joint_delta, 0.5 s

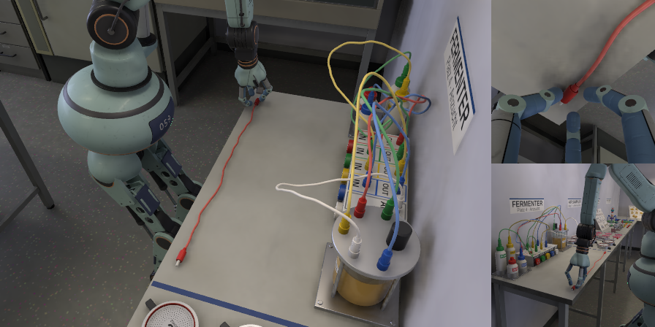R joints -25 31 137 110 10 88, 291 204 27, 6 25 -97, -99 -10 -8, 31, tips 0 -23 147, 20 11 147, -20 12 147. Torso joints 289. Base. Camera 602 -827 756, -23 69 -69, 95 31 -1

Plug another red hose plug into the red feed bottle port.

R502544489653515342487t500504499i496498500m509495500
